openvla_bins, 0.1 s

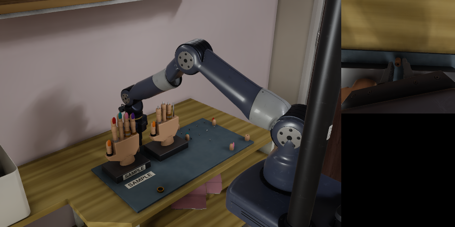R -139 129 1313, 3 89 45, 49 -40 77, 25. Base. Camera 745, -3 -89 -45

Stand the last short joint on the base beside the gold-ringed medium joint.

128 130 129 128 128 128 59 128 128 128
